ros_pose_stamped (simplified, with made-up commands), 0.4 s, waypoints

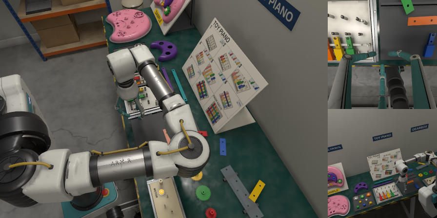R 386 42 57, 1 1 -100, -66 -75 -1, 43, tips 0 -28 200, 24 14 200, -24 14 200. Base. Camera 304 -490 812, 22 54 -82, 90 -44 -5
pose: {position: {x: 0.3857, y: 0.0421, z: 0.0573}, orientation: {x: -0.936, y: 0.351, z: -0.001, w: 0.006}}
gripper: {position: 0.0430}
thumb: {thumb_x: 0.0000, thumb_y: -0.0282, thumb_z: 0.1996}
index: {index_x: 0.0238, index_y: 0.0137, index_z: 0.1996}
middle: {middle_x: -0.0241, middle_y: 0.0142, middle_z: 0.1998}
base: {forward: 0.0000, left: 0.0000, turn_left: 0.000}

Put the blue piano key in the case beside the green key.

pose: {position: {x: 0.3602, y: -0.1192, z: 0.0493}, orientation: {x: -0.939, y: 0.344, z: -0.001, w: -0.005}}
gripper: {position: 0.0443}
thumb: {thumb_x: 0.0000, thumb_y: -0.0287, thumb_z: 0.1997}
index: {index_x: 0.0231, index_y: 0.0132, index_z: 0.1995}
middle: {middle_x: -0.0243, middle_y: 0.0142, middle_z: 0.1997}
base: {forward: 0.0000, left: 0.0001, turn_left: 0.000}
